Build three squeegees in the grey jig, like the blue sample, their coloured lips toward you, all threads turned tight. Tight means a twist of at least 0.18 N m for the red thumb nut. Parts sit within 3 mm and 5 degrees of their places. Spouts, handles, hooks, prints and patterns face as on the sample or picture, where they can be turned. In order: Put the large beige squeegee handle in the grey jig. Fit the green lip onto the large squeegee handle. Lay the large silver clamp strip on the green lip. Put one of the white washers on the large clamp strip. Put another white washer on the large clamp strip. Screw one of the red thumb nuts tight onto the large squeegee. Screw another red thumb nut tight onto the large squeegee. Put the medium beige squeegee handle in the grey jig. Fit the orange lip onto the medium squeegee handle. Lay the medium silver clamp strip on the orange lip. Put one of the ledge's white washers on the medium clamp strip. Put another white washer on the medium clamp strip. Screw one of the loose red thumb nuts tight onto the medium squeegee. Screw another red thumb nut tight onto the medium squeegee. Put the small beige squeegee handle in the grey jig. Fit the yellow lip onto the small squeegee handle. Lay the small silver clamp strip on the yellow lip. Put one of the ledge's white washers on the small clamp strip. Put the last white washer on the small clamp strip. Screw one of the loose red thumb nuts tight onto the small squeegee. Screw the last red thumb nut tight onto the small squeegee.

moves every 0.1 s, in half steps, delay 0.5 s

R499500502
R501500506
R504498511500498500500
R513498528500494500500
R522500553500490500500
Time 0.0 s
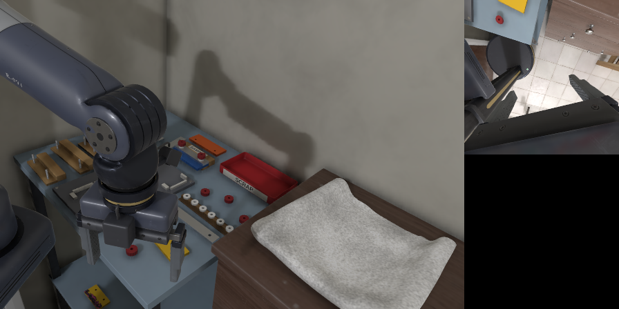C532 R476606336501600500599499483110e405517371

R526502580500486500500
R530502603500484500500
R530502616500482500500
R524504621500480500500
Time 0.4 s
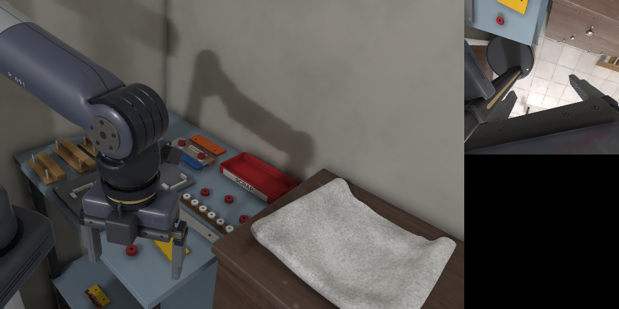C532 R477606339500600500599500485110e405517372

R513506622500480500500
R506506625501478498500
R497506623501478498500
R490508622501480498500
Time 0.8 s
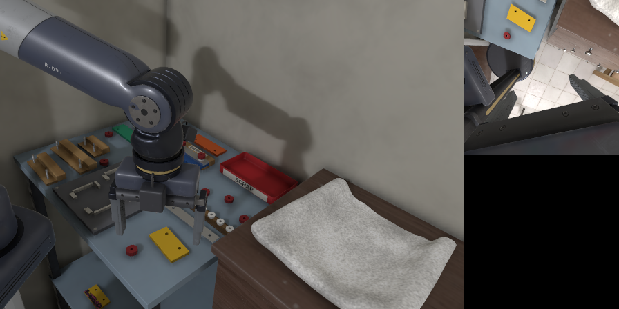C532 R483607359500600500600500497110e406517376

R481510618502480501500
R474512620502480501500
R466512616500480500500
R456514616501480498500
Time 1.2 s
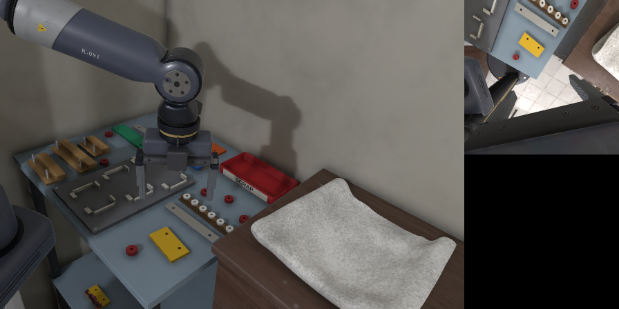C532 R485608386501600499599500513110e407517383

R449514610503480500500
R443514603502480501500
R439516600502480501500
R431518596502480501500
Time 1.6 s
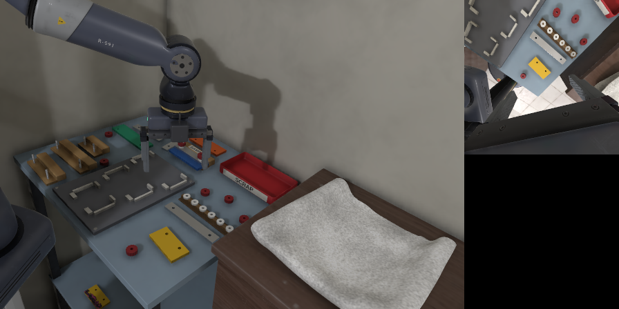C532 R480611412500600499596500527110e406517389

R422520591500480500500
R419520586500480500500
R414522580502480501500
R409522573502480501500
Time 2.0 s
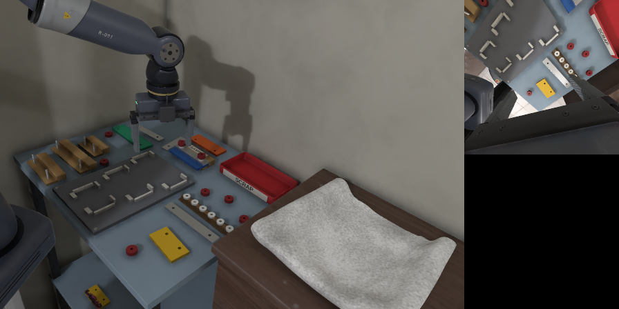C532 R468614435501600499591500541110e404517394

R402524568502478501500
R399524560502480501500
R396526553502480501500
R394526546502480501500
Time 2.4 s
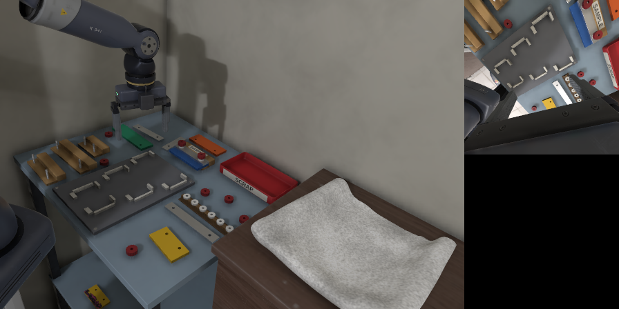C532 R450618454501600499584500555110e401518400

R403524535502482501500
R416522525502484501500
R445516515500490500500
R469508506500494500500
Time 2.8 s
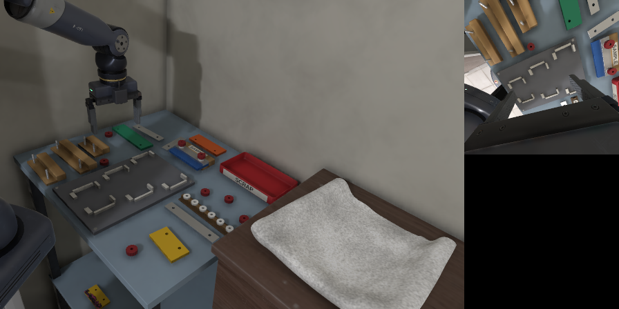C532 R428624468501600499574500567110e396518406

R489502501
hold
hold
hold
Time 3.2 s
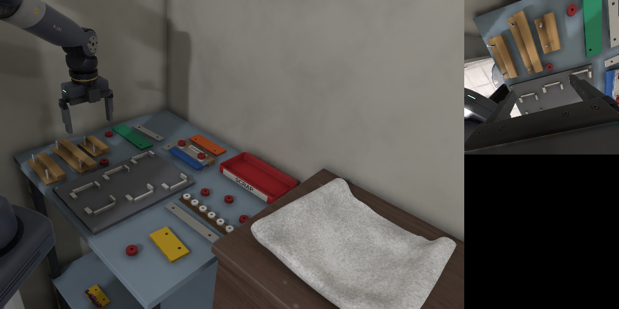C532 R410629474501600500566500575110e392519409

hold
R501498498
hold
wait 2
R495504503
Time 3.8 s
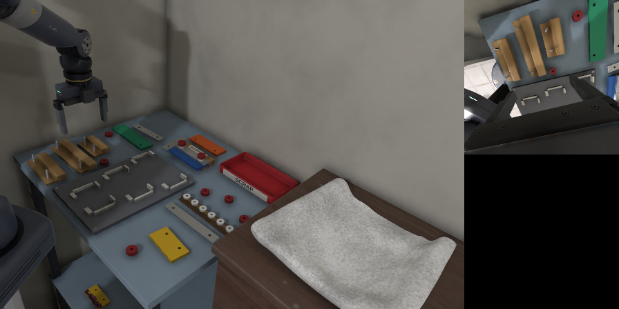C532 R409629475501600500565500576110e391519410

R487512510
R469530526
R452548538502500501460
R448564543500500503460
R453572540502500501460
R471568523502500501460
R487558507502500501460
